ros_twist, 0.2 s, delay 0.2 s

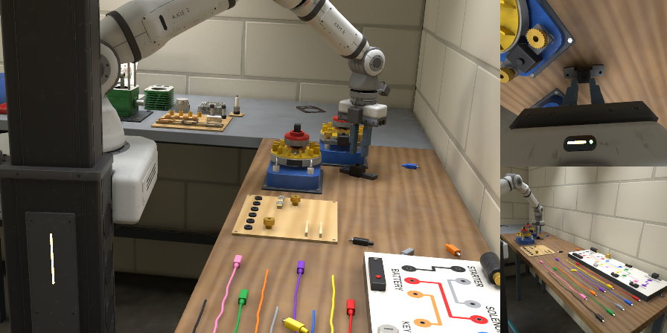R 379 -599 60, 1 0 -100, -64 -76 0, 21. Base. Camera -1195 -299 473, 96 -2 -28, -1 -100 4

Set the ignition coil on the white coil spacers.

twist: {linear: {x: 0.000, y: -0.001, z: -0.091}, angular: {x: 0.04, y: -0.02, z: -0.05}}
gripper: {position: 0.040}
cmd_vel: {linear: {x: 0.000, y: 0.000}, angular: {z: 0.00}}
